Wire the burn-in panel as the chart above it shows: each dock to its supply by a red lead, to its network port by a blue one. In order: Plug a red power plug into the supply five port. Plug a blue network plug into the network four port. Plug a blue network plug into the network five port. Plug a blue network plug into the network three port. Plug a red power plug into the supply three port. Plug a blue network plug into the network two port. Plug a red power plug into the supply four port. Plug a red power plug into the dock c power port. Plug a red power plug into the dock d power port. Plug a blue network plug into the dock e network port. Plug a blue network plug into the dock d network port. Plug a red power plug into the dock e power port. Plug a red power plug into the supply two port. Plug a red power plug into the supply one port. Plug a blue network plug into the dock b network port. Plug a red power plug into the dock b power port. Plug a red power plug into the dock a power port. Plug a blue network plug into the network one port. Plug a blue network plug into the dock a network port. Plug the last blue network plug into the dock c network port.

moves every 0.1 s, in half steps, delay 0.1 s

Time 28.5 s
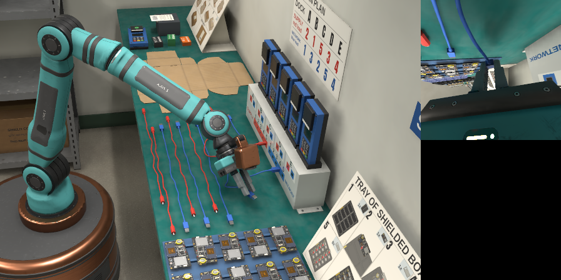C535 R535763556549567444575500567014

R520486537500456500500
R520490537502456499500
R520492537502458499500
R519494536502460499500
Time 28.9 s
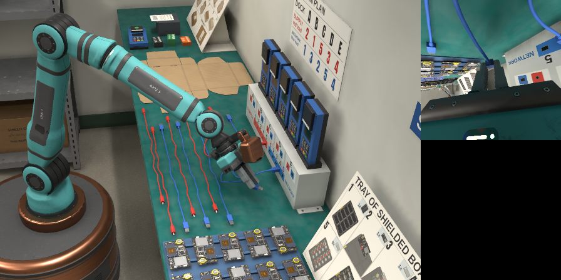C535 R540761562562567460554500584014

R520496537500462500500
R518498538500462500500
R519498540500460500500
R521498543502458499500
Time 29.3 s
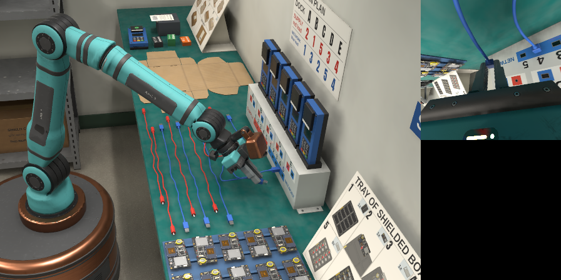C535 R543761569570568476532501595014

R524498547502456499500
R526500547501456497500
R525502541501460497500
R521508529502464499500
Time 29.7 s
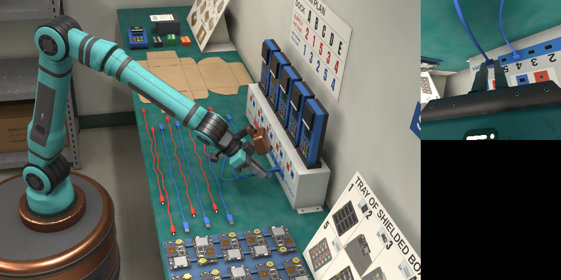C535 R548761577574567496506500600014

R519512518500470500500
R517516511500474500500
R514516507500478500500
R511512505502480499500
